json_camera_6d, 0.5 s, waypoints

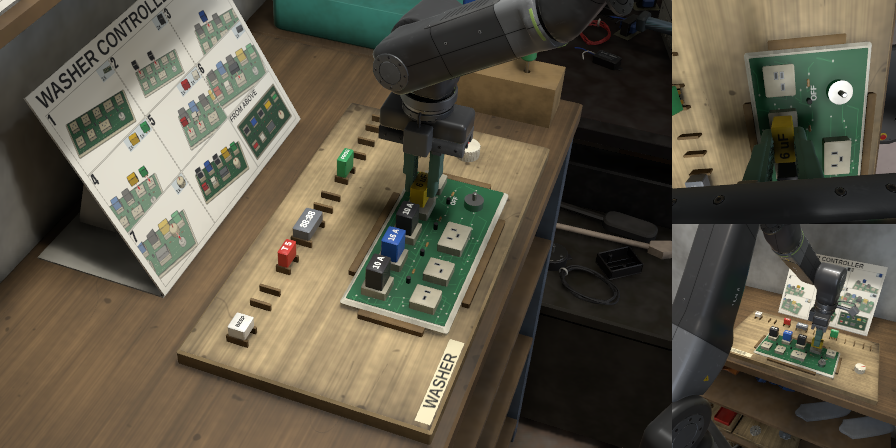R 113 -53 1335, 0 75 66, 93 25 -28, 19. Base. Camera 918, 0 -75 -66
{"arm": {"position": [0.113, -0.053, 1.335], "rotation": [0.376, -0.607, 0.700, 0.927, 0.250, -0.281], "gripper": 0.019}, "base": [0.000, 0.000, 0.000]}

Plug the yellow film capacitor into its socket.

{"arm": {"position": [0.114, -0.042, 1.344], "rotation": [0.377, -0.609, 0.698, 0.926, 0.250, -0.282], "gripper": 0.000}, "base": [0.000, 0.000, 0.000]}
